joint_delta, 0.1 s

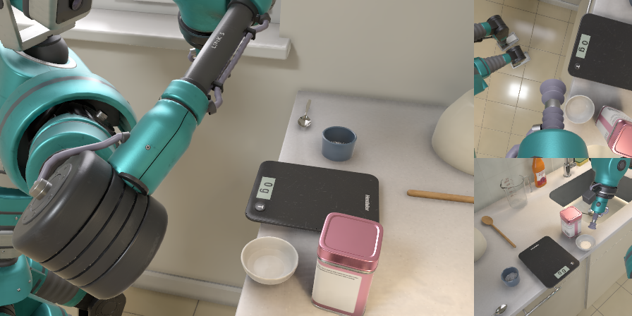R joints 66 112 -1 121 -41 88 -40, 252 -247 1157, 24 37 -90, 94 -32 12, 40. Torso joints 386. Camera -34 -770 1458, 43 69 -59, 85 -53 0

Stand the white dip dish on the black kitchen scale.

R551513455533432504553500
